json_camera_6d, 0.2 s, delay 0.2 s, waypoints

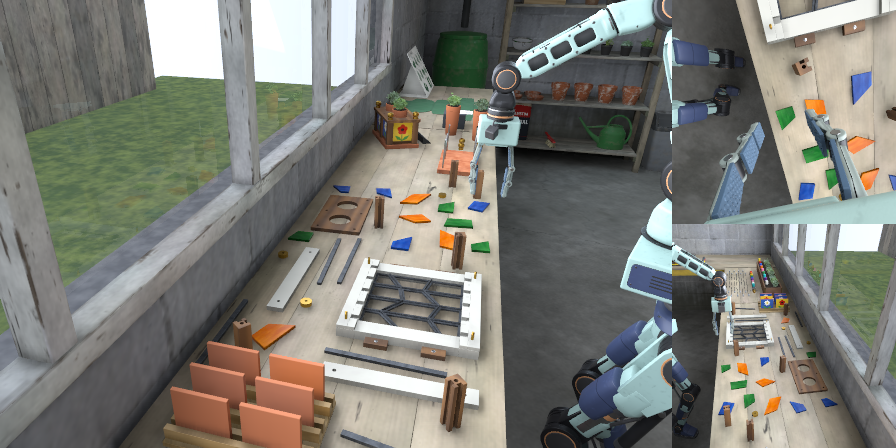R 398 -96 1354, -2 90 44, -98 -11 18, 65. Base. Camera 708, 1 -90 -43
{"arm": {"position": [0.398, -0.096, 1.354], "rotation": [-0.214, 0.428, -0.878, -0.977, -0.111, 0.184], "gripper": 0.065}, "base": [0.000, 0.000, 0.000]}

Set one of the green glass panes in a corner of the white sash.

{"arm": {"position": [0.417, -0.068, 1.412], "rotation": [-0.219, 0.426, -0.878, -0.976, -0.108, 0.191], "gripper": 0.065}, "base": [0.000, 0.000, 0.000]}
